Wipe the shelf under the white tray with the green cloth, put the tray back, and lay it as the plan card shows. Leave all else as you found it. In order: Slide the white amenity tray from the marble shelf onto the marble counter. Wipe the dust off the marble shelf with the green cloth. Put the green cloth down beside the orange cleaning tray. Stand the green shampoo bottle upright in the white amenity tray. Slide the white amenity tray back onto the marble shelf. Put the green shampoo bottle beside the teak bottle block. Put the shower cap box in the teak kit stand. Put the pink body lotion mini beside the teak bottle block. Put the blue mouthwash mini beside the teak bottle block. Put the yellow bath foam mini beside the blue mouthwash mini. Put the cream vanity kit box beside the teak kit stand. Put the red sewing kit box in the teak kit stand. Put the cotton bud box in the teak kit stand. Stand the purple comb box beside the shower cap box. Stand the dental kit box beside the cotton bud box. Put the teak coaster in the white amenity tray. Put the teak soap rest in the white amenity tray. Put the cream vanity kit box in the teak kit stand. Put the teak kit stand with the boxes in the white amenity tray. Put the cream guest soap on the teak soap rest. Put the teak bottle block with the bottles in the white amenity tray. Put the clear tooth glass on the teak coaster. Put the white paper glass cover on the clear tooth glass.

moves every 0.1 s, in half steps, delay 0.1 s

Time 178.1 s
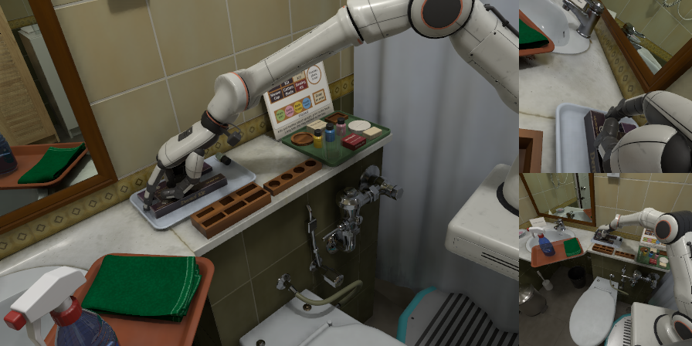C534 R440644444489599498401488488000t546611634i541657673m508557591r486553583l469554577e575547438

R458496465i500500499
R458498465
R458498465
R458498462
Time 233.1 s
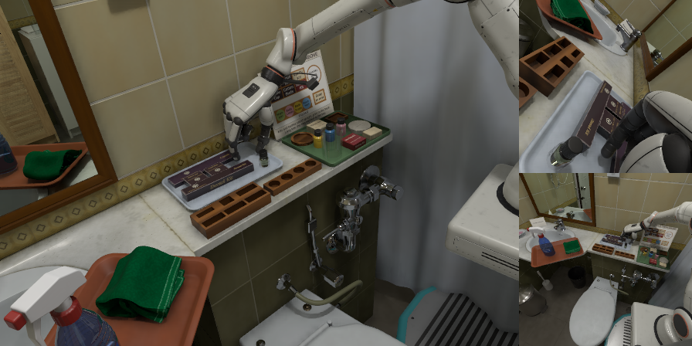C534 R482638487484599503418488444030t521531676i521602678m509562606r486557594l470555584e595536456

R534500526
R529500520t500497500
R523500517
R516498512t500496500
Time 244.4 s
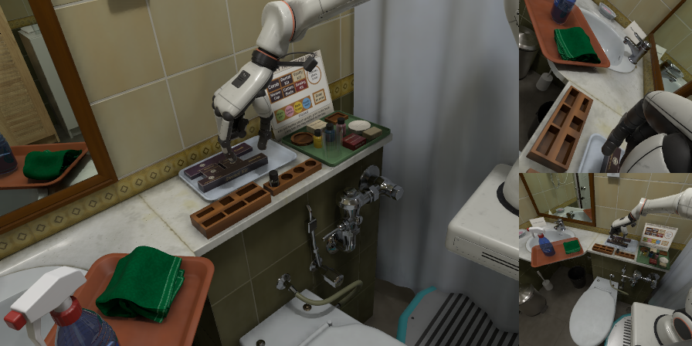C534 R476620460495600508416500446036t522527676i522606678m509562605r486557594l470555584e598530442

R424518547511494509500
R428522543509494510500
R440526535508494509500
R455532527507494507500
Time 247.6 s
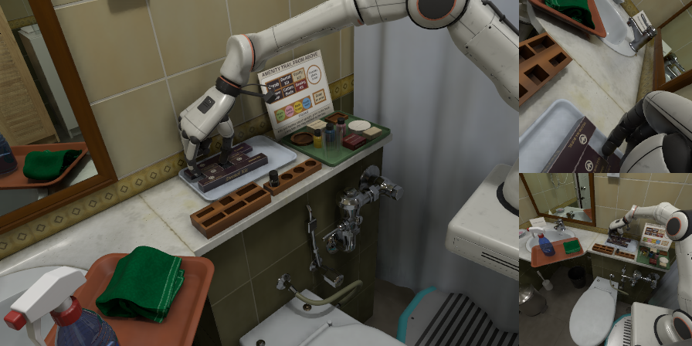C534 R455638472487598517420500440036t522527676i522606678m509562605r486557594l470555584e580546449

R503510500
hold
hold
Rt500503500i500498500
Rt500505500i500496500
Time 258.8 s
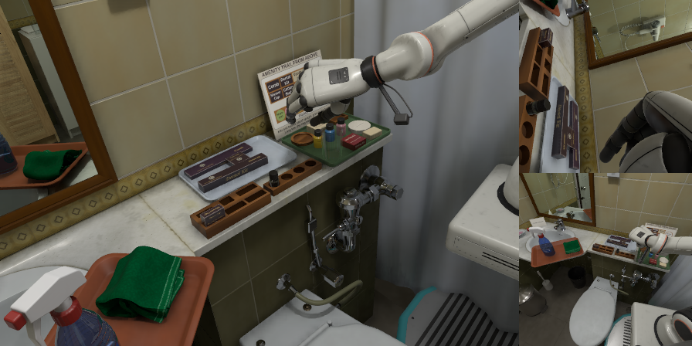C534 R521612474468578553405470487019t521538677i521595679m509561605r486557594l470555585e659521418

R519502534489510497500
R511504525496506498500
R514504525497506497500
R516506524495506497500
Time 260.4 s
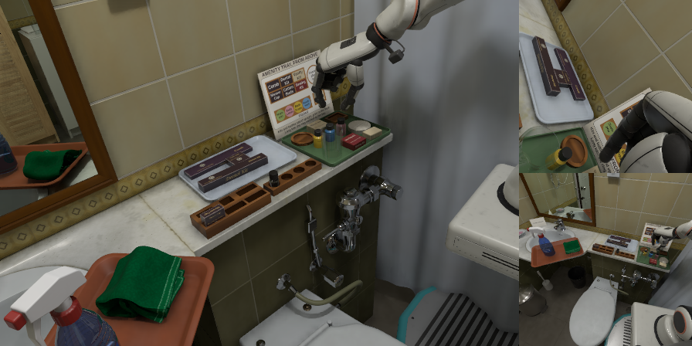C534 R542618504493599513405490530019t521538677i521595679m509561605r486557594l470555585e645518421

R524532535478512490500
R513532521485508492500
R507530510492504494500
R503518503
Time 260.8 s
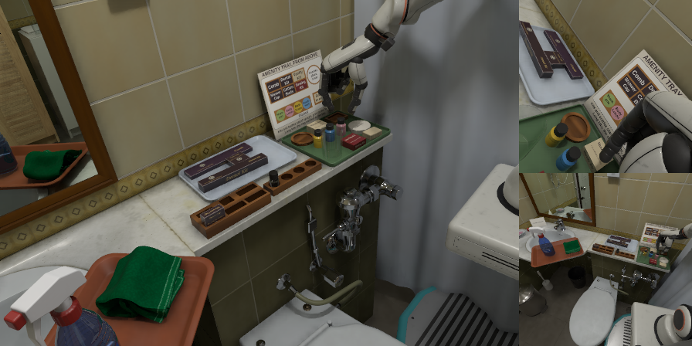C534 R546625508499600500407499536019t521538677i521595679m509561605r486557594l470555585e638518428

R503504500500500500500
hold
R501498499
hold
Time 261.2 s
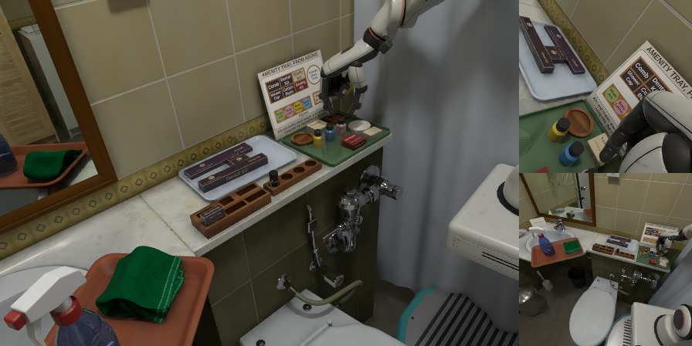C534 R546626509500600500407500536019t521538677i521595679m509561605r486557594l470555585e638518429

hold
hold
R500500497
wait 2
R500500500
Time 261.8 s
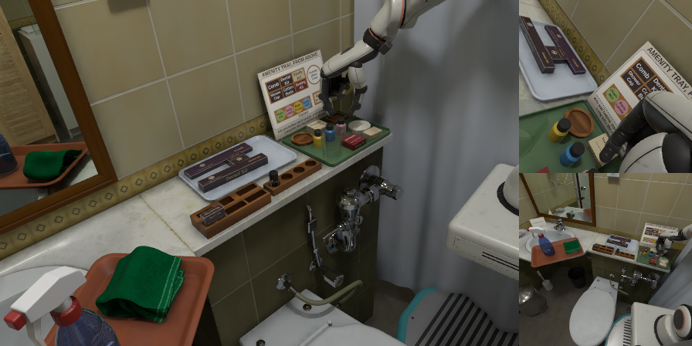C534 R546626508500600500407500536019t521538677i521595679m509561605r486557594l470555585e638518429

R500512500500502500500
R501524499501504499500
R501528499
R500522500
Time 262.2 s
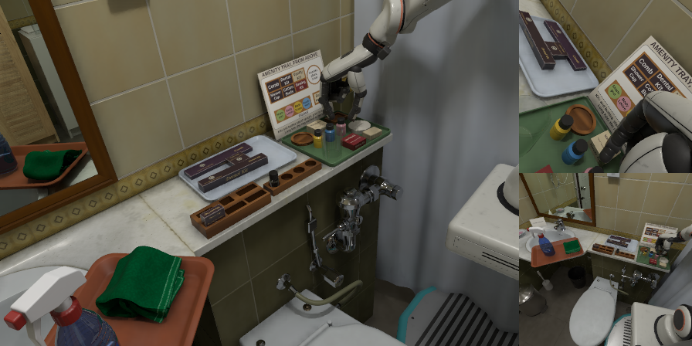C534 R546630508500600500408500538019t521538677i521595679m509561605r486557594l470555585e637518430

R503512500501500501500
hold
R503498500
hold
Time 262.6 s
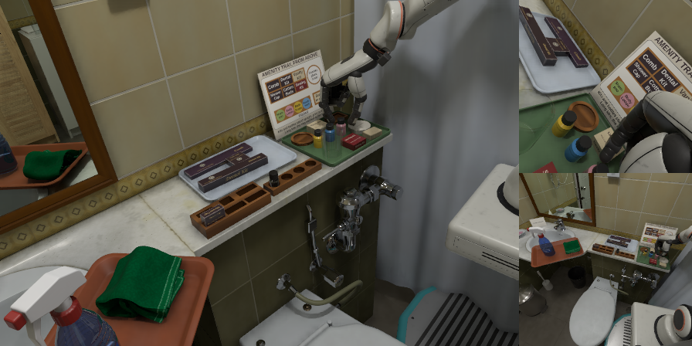C534 R546632508500600501408499538019t521538677i521595679m509561605r486557594l470555585e636518430

Rt500503500i500495499
Rt500505500i500493500
hold
Rt500504500i501495500
Rt500504500i501493500
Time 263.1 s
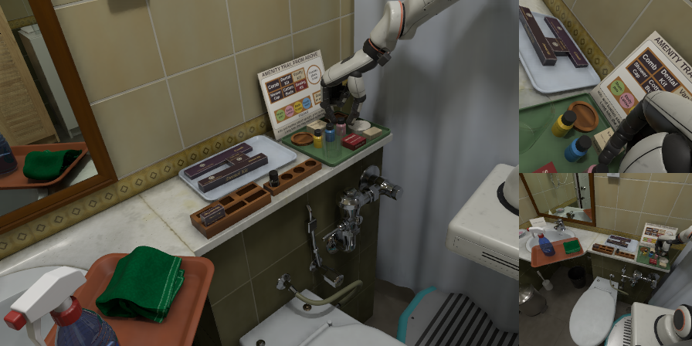C534 R546632508500600501408499538011t521543677i522588679m509561606r486557594l470555585e636518430

Rt500504500i501494500
Rt500504500i501494500
Rt500503499i500496498m500500499r500500499
Rt500507498i501492497m500500496r500501497l500500497
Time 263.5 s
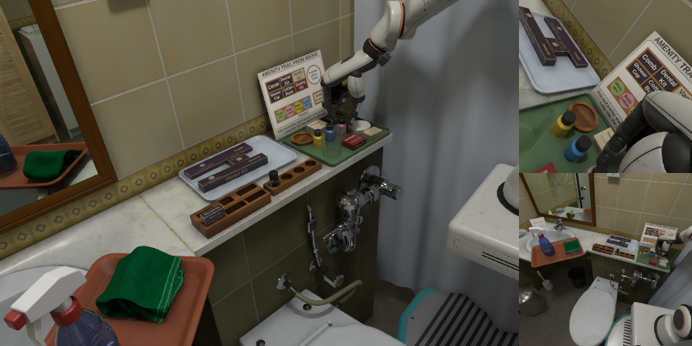C534 R546632508500600501408499538006t522545677i523584679m509562606r486557594l470555585e636518430

Rt501511497i502488496m500499495r500500496l501500496
Ri502489497m500500495r500500496l501501496
Rt501512497i502489497m500500495r500500496l501501496
Rm500500496r500500496l501501496
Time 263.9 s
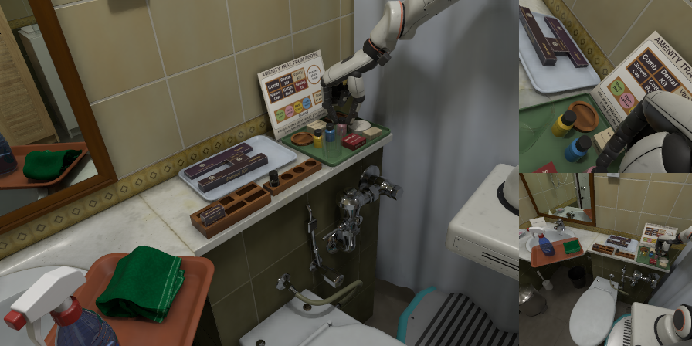C534 R546632508500600501408499538006t522546677i523583678m509562600r486557589l470556580e636518430

Rm500500496r500501496
Rm500500496r499501496l500501497
R500496500i501488496m500500496r499501496l500501497
R500478500m500500496r499501496l500501497
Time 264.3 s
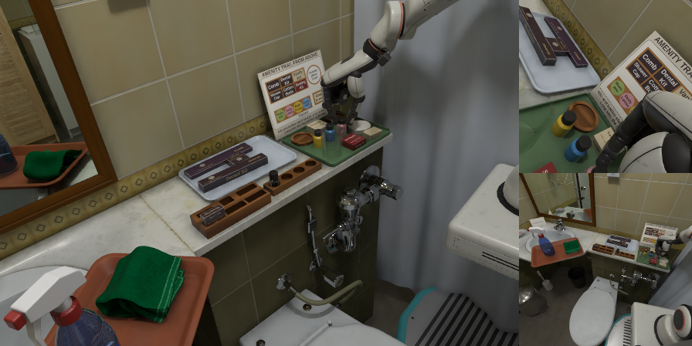C534 R546632508500600501408499538005t522546677i523583679m509562595r486558584l470557576e636518430

R501458499m500501496r500501497l500501497
R503436495
R502422487m500502498r500502498l500501499
R493412468500498500500
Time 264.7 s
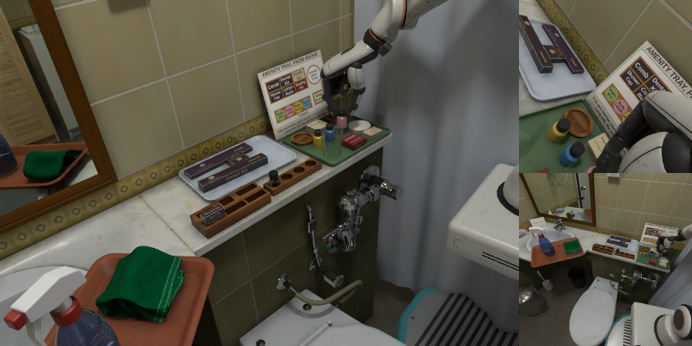C534 R546622508499600501408499538006t522546677i522583678m509563590r486559581l469559573e641518425

R483416448499496499500
R470432428
R459450416499496499500
R452472411
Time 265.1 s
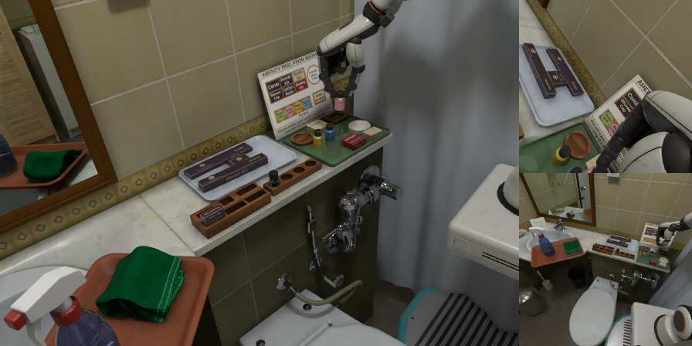C534 R541606495500600501407499537007t522546677i522583678m509564589r486560580l469559572e649519418

R447488408499496501500
R443504409499496501500
R438514413499496501500
R435528421497496500500
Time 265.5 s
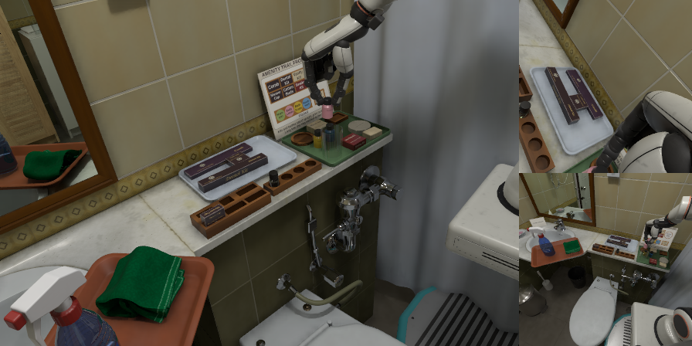C534 R529604475500600502406500534007t522546677i522583678m509564589r486560580l469559572e651519420

R433540428
R431552438497498503500
R432560448498496504500
R440560463
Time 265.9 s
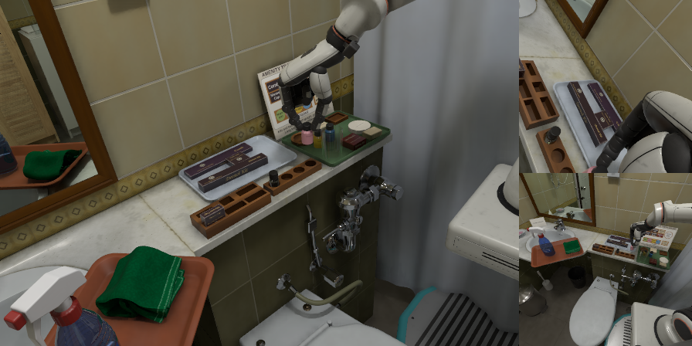C534 R514614460501600501405500532007t522546677i522583678m509564589r486560580l469559572e639518426

R449556476
R467548487
R486538496
R497522500
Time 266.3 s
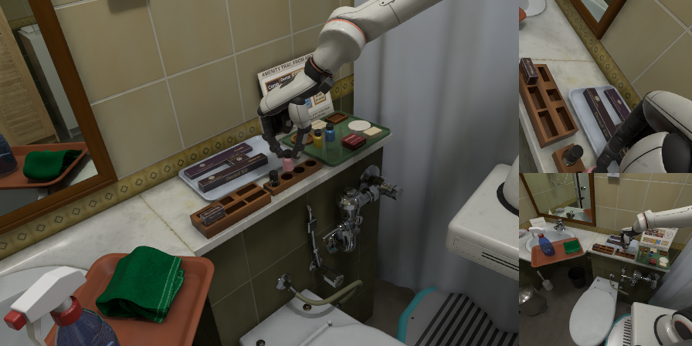C534 R504626455500600501405500531007t522546677i522583678m509564589r486560580l469559572e629519428

hold
hold
hold
hold
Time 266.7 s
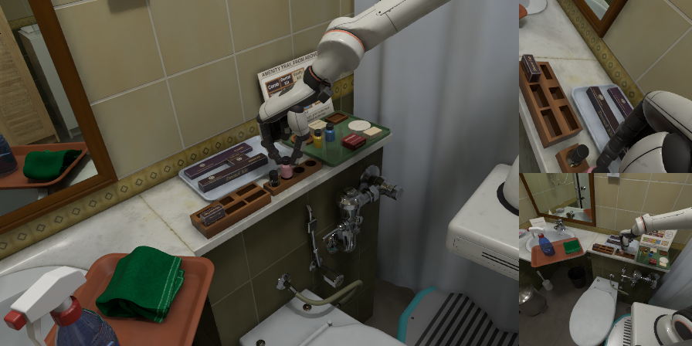C534 R504627455499600501405499531007t522546677i522583678m509564589r486560580l469559572e629519428

hold
R503498503
hold
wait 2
R501498501499500499500
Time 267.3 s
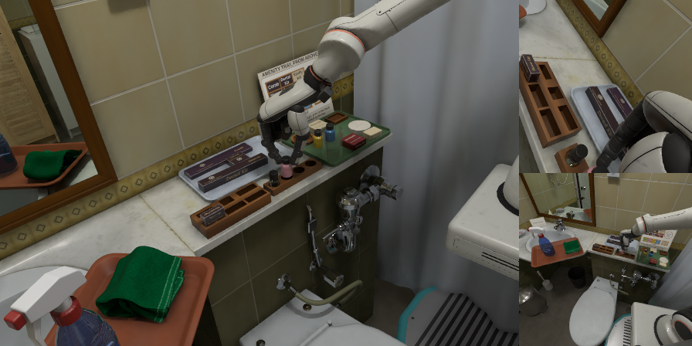C534 R504627455500600501405499532007t522546677i522583678m509564589r486560580l469559572e629519428

hold
R501500501499500496500
R500500500
R499500501497500497500
